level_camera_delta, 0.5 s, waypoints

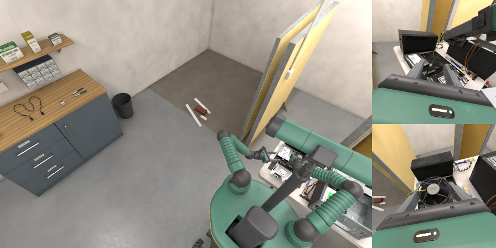R 885 1326 756, 53 58 61, 75 1 -66, 88. L 743 1391 800, 95 30 12, 13 0 -99, 58. Base. Camera 1545, 0 77 63, 100 -1 0

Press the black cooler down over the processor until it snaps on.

R471498491500502500490 L500500500 B500500500
